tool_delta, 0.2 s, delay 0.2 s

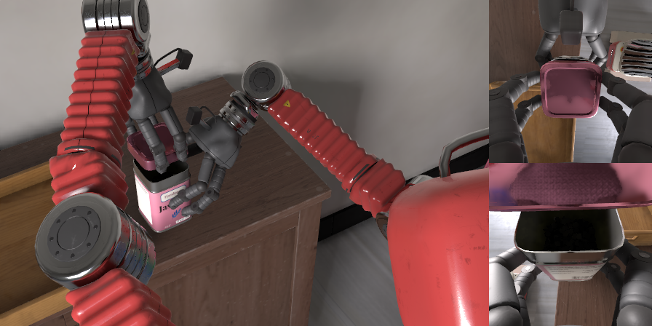R -120 808 816, -68 58 -45, -55 0 84, 66, tips 19 -41 146, 18 41 146, -18 40 146, -18 -41 146. L -133 698 808, 13 99 8, 55 0 -83, 73, tips 19 45 146, 18 -45 146, -18 -45 146, -18 45 146. Camera 1740, 0 67 74, 100 0 0

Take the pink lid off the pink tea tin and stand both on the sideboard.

R490503488497500502486t500540487i500445476m500445476r500555477 L500500500500500500485t499463491i501554481m501554481r501446482
